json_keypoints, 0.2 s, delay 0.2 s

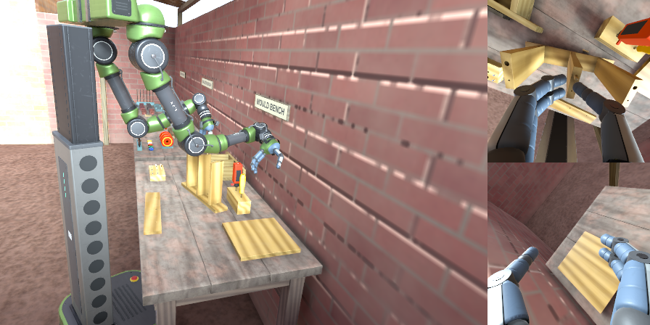R 473 -494 321, -65 -49 -58, -35 87 -35, 94, tips 0 -56 145, 12 55 147, -12 55 147. L 502 -25 293, 0 -1 -100, -1 -100 1, 10, tips 0 15 146, 12 -12 147, -12 -12 146. Base. Camera -457 -1317 745, 66 68 -31, 73 -67 8
{"right": {"points": [551.0, -435.2, 390.5, 492.8, -544.0, 341.1, 452.7, -444.6, 301.6], "thumb": [0.0, -56.4, 145.3], "index": [11.5, 55.3, 146.7], "middle": [-11.5, 54.6, 146.7]}, "left": {"points": [502.1, -23.9, 413.3, 501.4, -39.9, 293.4, 501.7, -10.0, 293.1], "thumb": [0.0, 15.0, 146.5], "index": [11.5, -11.9, 147.0], "middle": [-11.5, -12.0, 146.3]}, "base": [0.0, 0.0, 0.000]}

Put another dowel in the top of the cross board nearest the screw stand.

{"right": {"points": [552.2, -435.0, 389.7, 494.0, -544.0, 340.5, 453.7, -444.4, 300.8], "thumb": [0.0, -57.0, 145.9], "index": [11.5, 55.0, 146.7], "middle": [-11.5, 54.9, 146.6]}, "left": {"points": [495.8, 13.9, 426.9, 496.1, -1.2, 307.0, 494.0, 27.2, 306.8], "thumb": [0.0, 13.0, 145.8], "index": [11.5, -12.0, 146.9], "middle": [-11.5, -11.8, 146.2]}}
